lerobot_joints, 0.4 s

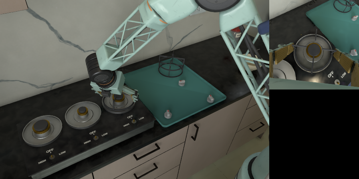R joints -43 31 107 -43 50 119, 675 368 973, 36 -37 -86, -71 -71 0, 160. Torso joints 21. Camera -103 714 1737, 66 -37 -65, -50 -87 -1
{"j1.pos": -43.3, "j2.pos": 30.8, "j3.pos": 107.5, "j4.pos": -42.8, "j5.pos": 49.6, "j6.pos": 118.9, "grip.pos": 91, "t1.pos": 20.7}

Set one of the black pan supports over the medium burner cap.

{"j1.pos": -44.8, "j2.pos": 32.0, "j3.pos": 108.4, "j4.pos": -47.3, "j5.pos": 50.5, "j6.pos": 124.3, "grip.pos": 86, "t1.pos": 20.8}
